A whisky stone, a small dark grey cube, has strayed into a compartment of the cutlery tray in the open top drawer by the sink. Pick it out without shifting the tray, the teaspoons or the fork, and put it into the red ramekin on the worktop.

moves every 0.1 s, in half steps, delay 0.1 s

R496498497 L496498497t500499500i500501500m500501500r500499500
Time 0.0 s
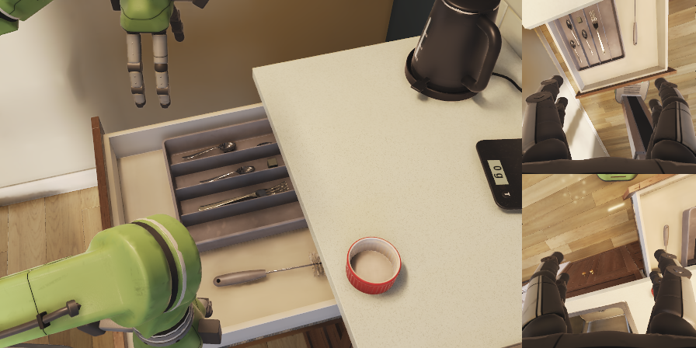C552 R475662305500600500505500600126t518426647i518574647m482574647r482426647e400614295 L460641414500600500495500400126t518574647i518426647m482426647r482574647e389605397

L502504502501498496500t500494500i500506500m500506500r500494500
L511510510499496490500t500488500i500512500m500512500r500488500
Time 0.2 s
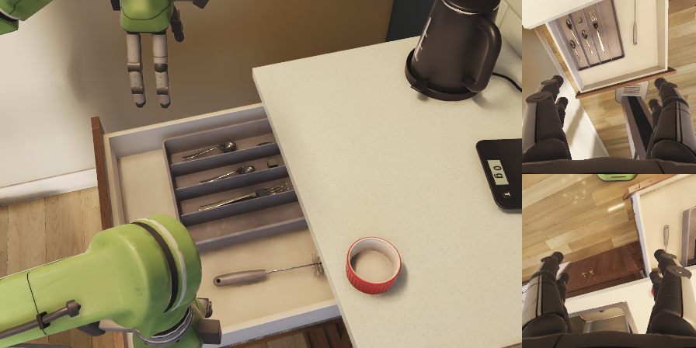C552 R475662305500600500505500600126t518426647i518574647m482574647r482426647e400614295 L460641414500600500495500400126t518573647i518427647m482427647r482573647e389605397

L527526522500494482500t500489500i500512500m500512500r500488500
L542538532499490474500t500491500i500511500m500511500r500489500
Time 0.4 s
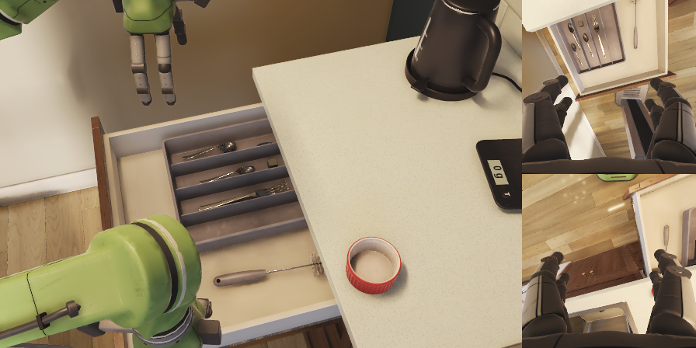C552 R475662304500600500505500600126t518426647i518574647m482574647r482426647e400614295 L462642415504600500497500400114t518565647i518435647m482435647r482565647e389607397

L549550539500488468500t500494500i500511500m500511500r500489500
L555552542501486464500t500495500i500511500m500511500r500489500
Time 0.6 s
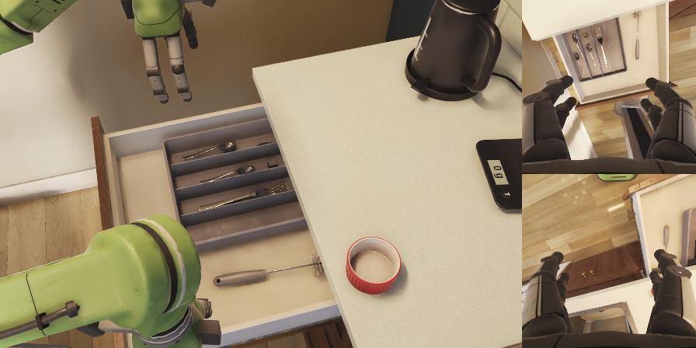C552 R475662304500600500505500600126t518426647i518574647m482574647r482426647e400614295 L469648420517599500501500400099t518559647i518443647m482443647r482557647e391619400

Re504498501 L557552542501486462500t500495500i500511500m500511500r500489500e494574515
L557550542499486462500t500493500i500511500m500511500r500489500
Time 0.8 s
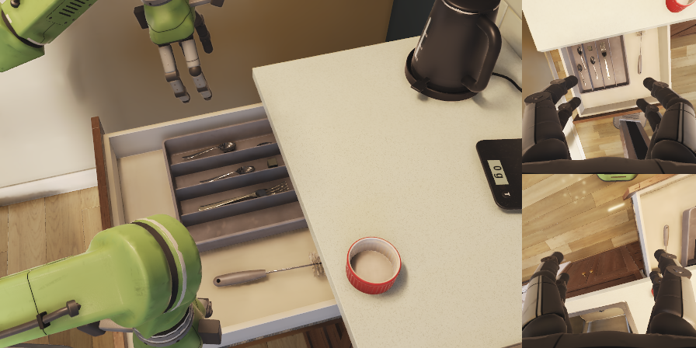C552 R475662305500600500505500600126t518426647i518574647m482574647r482426647e400614295 L474652423526597501505500400092t518556647i518449647m482449647r482551647e391623401

L555550542501488462500t500492500i500511500m500511500r500489500
L555550542501486462500t500491500i500512500m500512500r500488500
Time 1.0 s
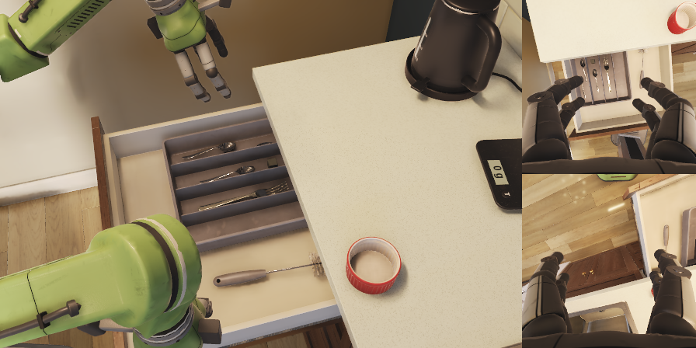C552 R475662305500600500505500600126t518426647i518574647m482574647r482426647e400614295 L480657428537593502510498400081t518552647i518455647m482455647r482545647e390629402

L555554542501486462500t500491500i500511500m500511500r500489500
L557552542501486462500t500491500i500505500m500505500r500495500
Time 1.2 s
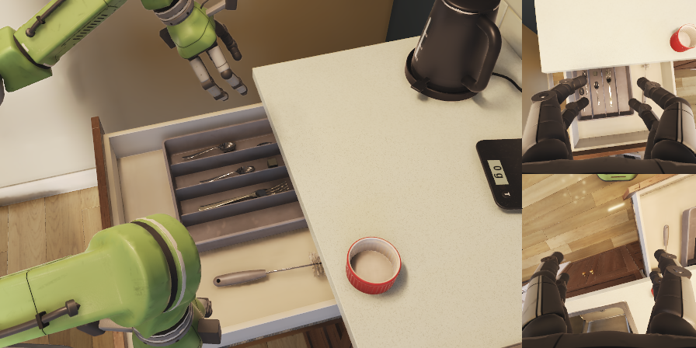C552 R475662305500600500505500600126t518426647i518574647m482574647r482426647e400614295 L486663432548587504514497401068t518546647i518462647m482462647r482538647e389635403

L548544535500488468500t500492500i500504500m500504500r500496500
L533530525501492474500t500490500
